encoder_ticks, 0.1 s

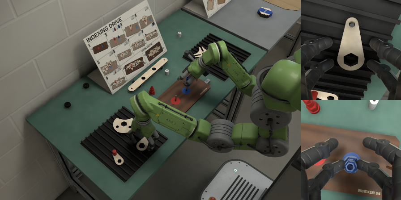R joints -32 10 12 116 114 140 -128, 507 15 91, 50 9 -86, 17 -99 0, 34, tips 18 -25 146, 18 25 147, -18 14 144, -18 -16 145. L joints 26 -18 76 56 61 -149 47, 445 373 30, 0 0 -100, -98 -21 0, 53, tips 18 34 147, 18 -34 147, -18 -34 147, -18 34 147. Torso joints 693. Base. Camera -14 846 1114, 42 -47 -78, -75 -66 0
1682,2159,2182,3373,3347,3644,587,34,18,-25,146,18,25,147,-18,14,144,-18,-16,145,2339,1839,2911,2683,2738,355,2584,53,18,34,147,18,-34,147,-18,-34,147,-18,34,147,693,0,0,2048

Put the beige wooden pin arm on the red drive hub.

1681,2159,2183,3373,3346,3645,587,34,18,-25,146,18,25,146,-18,3,139,-18,-3,139,2339,1837,2901,2692,2731,364,2577,53,18,34,147,18,-35,147,-18,-35,147,-18,35,147,693,0,0,2048
